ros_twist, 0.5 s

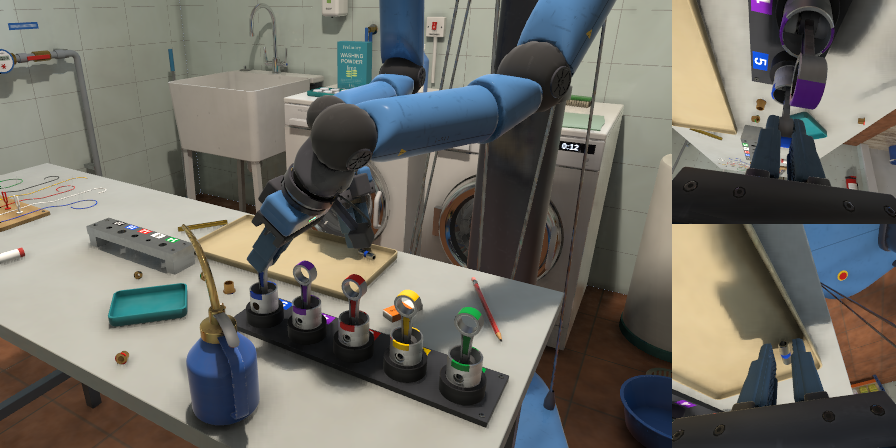R 341 -94 34, 4 35 -94, -99 11 0, 20. L 597 -62 109, 9 -56 -82, 99 15 1, 14. Base. Camera 1036 437 441, -70 -59 -40, -64 77 0

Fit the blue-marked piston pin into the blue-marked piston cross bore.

right_twist: {linear: {x: 0.001, y: 0.010, z: -0.025}, angular: {x: -0.01, y: -0.01, z: 0.00}}
right_gripper: {position: 0.000}
left_twist: {linear: {x: 0.000, y: 0.000, z: 0.000}, angular: {x: 0.00, y: 0.00, z: 0.00}}
left_gripper: {position: 0.000}
cmd_vel: {linear: {x: 0.000, y: 0.000}, angular: {z: 0.000}}
